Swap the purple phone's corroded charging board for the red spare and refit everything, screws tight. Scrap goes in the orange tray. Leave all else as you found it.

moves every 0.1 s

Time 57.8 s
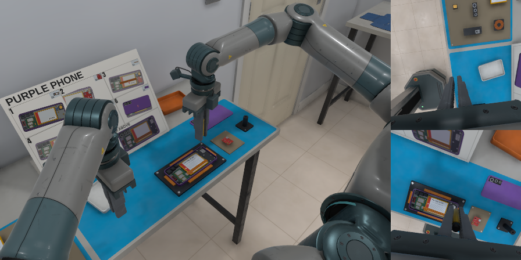C541 R503657421499600500548500588014e575584466 L455645345500600500430500571009e453600263

R502506500500434500500e497518503
R502506501499454500500
hold
hold
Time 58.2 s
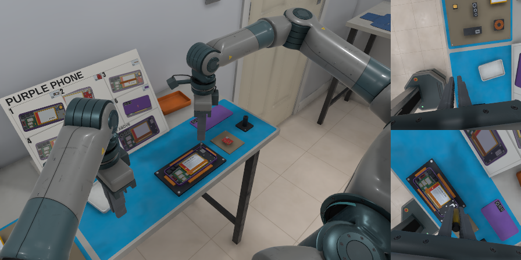C541 R503657421499600500500500600014e575588467 L455645345500600500430500571009e453600263

R502506501500498499500
hold
hold
R502501500500500500500
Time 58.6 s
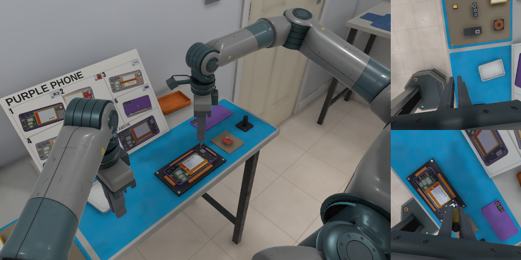C541 R503657421500600500500500600014e575588467 L455645345500600500430500571009e453600263

R502497501500505500500
R502496501500525500500
R502496501500547500500
R502497500500562500500e500487496
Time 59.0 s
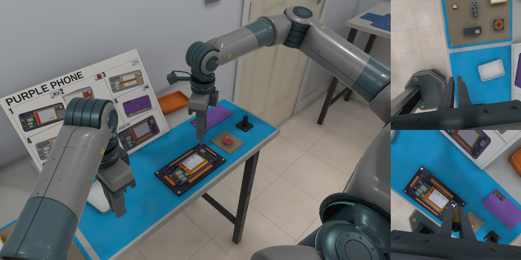C541 R503656421500600500534500594014e575586466 L455645345500600500430500571009e453600263

R501498500500568500500
R501499500500570500500
R501499501500570500500
R502499500500570500500e501487496
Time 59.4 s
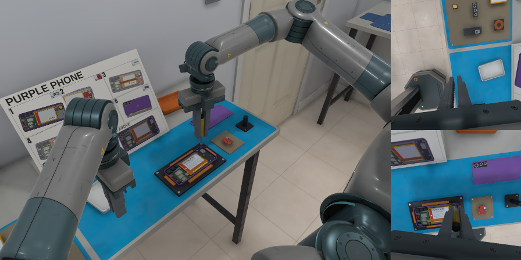C541 R503656421501600500593499537014e576581465 L455645345500600500430500571009e453600263

R502498500500570501500
R502499500500570501500e501483494
R502499500500570501500
R502499500499571500500
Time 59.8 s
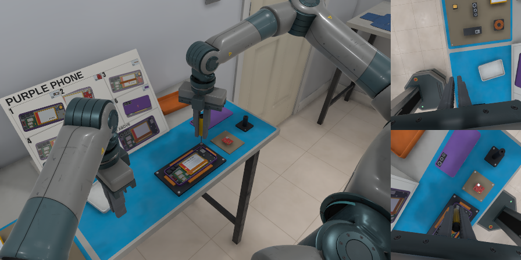C541 R503656421500600500589500455014e576575463 L455645345500600500430500571009e453600263

R502499500499572500500e500482491
R501499500500573500500
R501499500500573500500
R501499499500573500500
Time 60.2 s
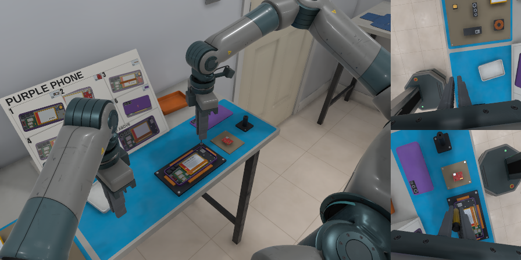C541 R503656421500600500522500402014e577568460 L455645345500600500430500571009e453600263

R502499499500573501500e499478485
R502499500500574500500
R502499500500574500500
R501499500500574500500
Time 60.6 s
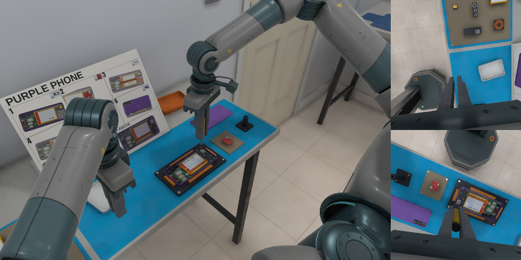C541 R503656421500600499437499422014e577560455 L455645345500600500430500571009e453600263

R501499500500573500500e495476477
R501499500500573500500
R501499500500573500500
R501499500500574500500
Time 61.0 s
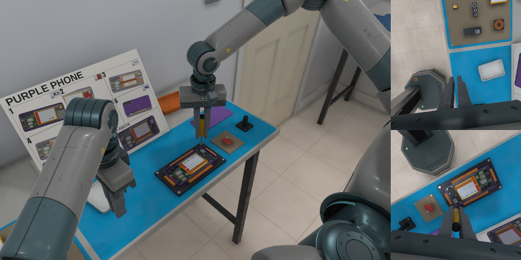C541 R503656421500600500400500499014e576551446 L455645345500600500430500571009e453600263

R501499500500574500500
R501501500500560500500
R501505500500536500500
R501506500500502500500
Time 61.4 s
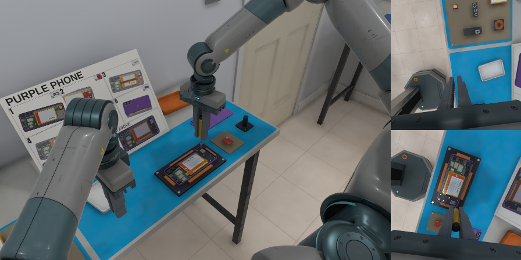C541 R503657421500600500419500559014e574545438 L455645344500600500430500571009e453600263

R502505500500467500500
R502505500500442500500
R502505501500429500500
R502505501499425500500
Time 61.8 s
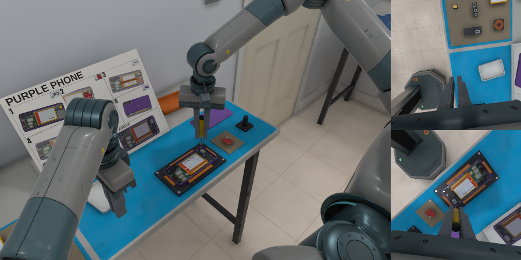C541 R503657421500600501400500498014e575549444 L455645345500600500430500571009e453600263

R502505501499425500500
R502505500499425500500e500530525
R502505500500425500500
R502505500500424500500
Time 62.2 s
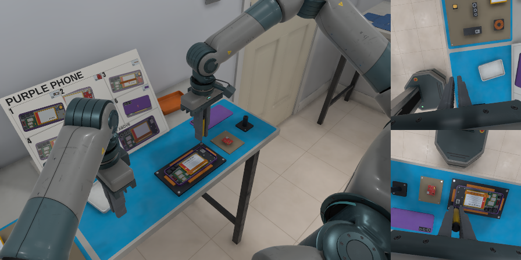C541 R503657421500600501439500421014e576558453 L455645345500600500430500571009e453600263

R502505500500424500500
R502505501499425500500
R502505501499425499500e499529517
R501505501499425499500e498527514
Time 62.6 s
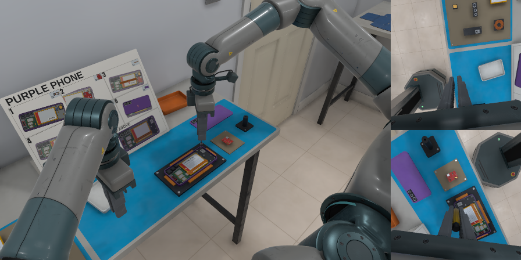C541 R503657421499600500524501403014e576567459 L455645345500600500430500571009e453600263

R501505500500424499500e497526512
R501505500500425500500e497526511
R501505501499426500500e498525511
R501505501499428500500
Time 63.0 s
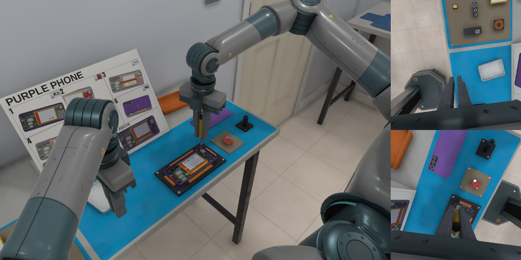C541 R503657421500600501590501457014e576574462 L455645345500600500430500571009e453600263

R501505501499428500500
R501505500500429500500
R501505500500428500500e497522506
R501505500500428500500e497518504
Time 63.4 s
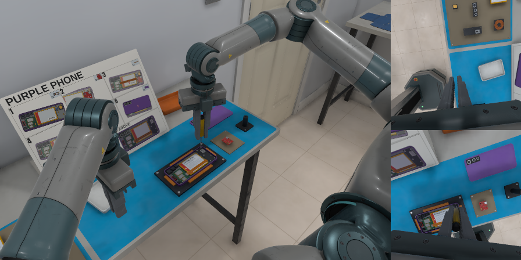C541 R503657421500600500592500540014e576580465 L455645345500600500430500571009e453600263

R501505500500428500500
R501505500500429500500
R501505500500429500500
R501505500499432500500
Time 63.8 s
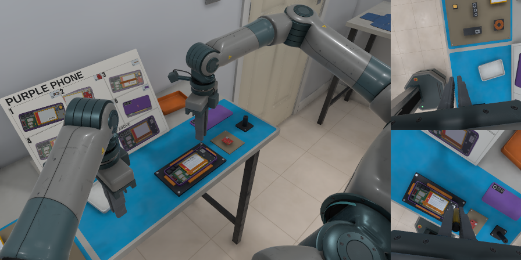C541 R503657421500600501531500595014e575585466 L455645345500600500430500571009e453600263

R502505500499452500500
R502505500499475500500
R502505500500491500500
hold
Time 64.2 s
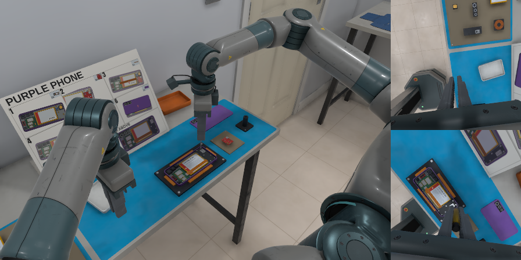C541 R503657421499600500500500600014e575588467 L455645345500600500430500571009e453600263

hold
R502501501499500500500
R502497501499505500500e500496499
R502496501499525500500
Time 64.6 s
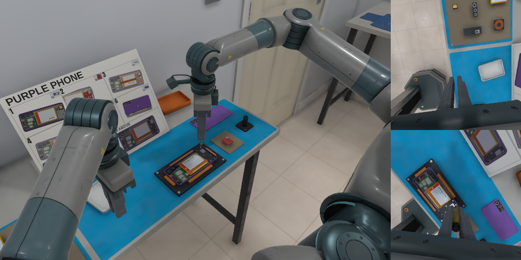C541 R503657421500600500503500600014e575588467 L455645345500600500430500571009e453600263

R502496500500547500500
R501497500500563500500
R501498500500568500500e499487495
R501499501500570500500
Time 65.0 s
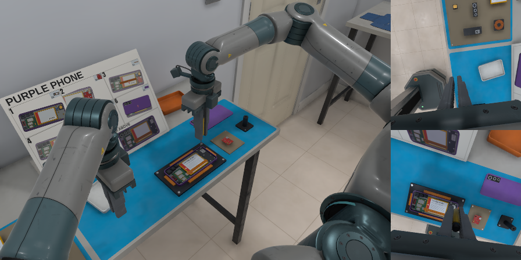C541 R503656421500600500569500572014e575583466 L455645345500600500430500571009e453600263

R502499501500570500500
R502499500499570500500e501486495
R502498500499570501500
R502499500500571501500
